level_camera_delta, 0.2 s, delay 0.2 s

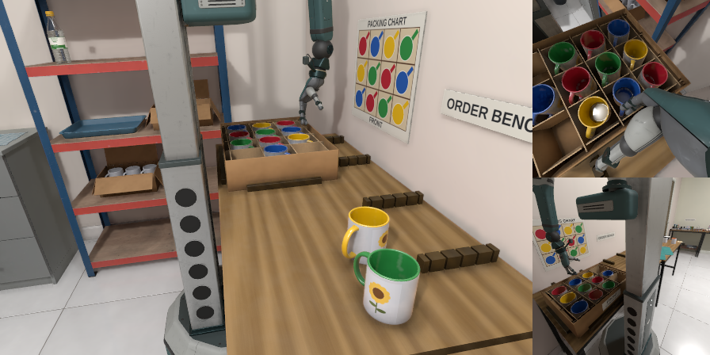R 156 274 1171, 11 73 -67, -50 62 60, 93, tips 15 -7 124, 21 100 126, 4 101 125. Base. Camera 442, -2 41 91, 100 5 0

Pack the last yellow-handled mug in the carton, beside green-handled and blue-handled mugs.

R539500467503533490500t500499500i500500500m499500499
